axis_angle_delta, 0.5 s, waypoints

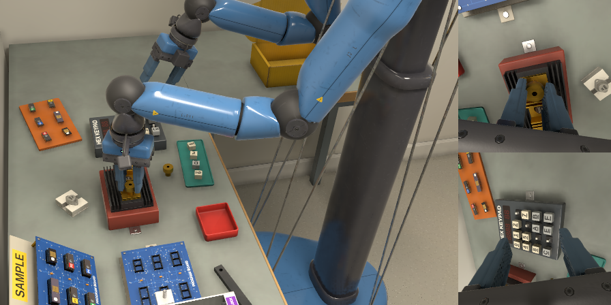R 393 -249 148, 45 -5 -89, -88 -18 -43, 67. L 516 67 97, 0 0 -100, 91 -40 0, 24. Base. Camera 633 949 895, -28 -73 -62, -95 29 8

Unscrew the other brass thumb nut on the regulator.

right position: 0.0 0.0 0.0
left position: 0.0 0.0 0.1; rotation: 0.00 0.00 1.00 68.3; gripper: 1.2
base: 0.0 0.0 0.0
